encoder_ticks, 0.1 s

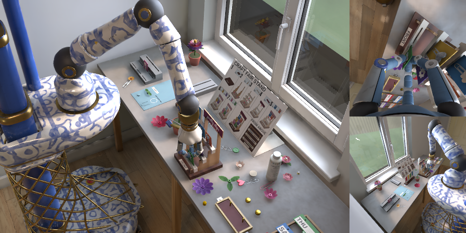R joints 23 50 -29 111 54 31 -89, 370 -316 101, 7 -1 -100, 100 -4 7, 4, tips 0 -13 147, 6 5 145, -7 5 145. Torso joints 501. Base. Camera -213 -1244 1320, 35 64 -69, 88 -48 0
2315,2617,1717,3309,2661,2396,1035,4,0,-13,147,6,5,145,-7,5,145,501,0,0,2048

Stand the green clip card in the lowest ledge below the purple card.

2317,2624,1722,3304,2664,2392,1035,0,0,-8,145,4,2,143,-4,2,144,501,0,0,2048
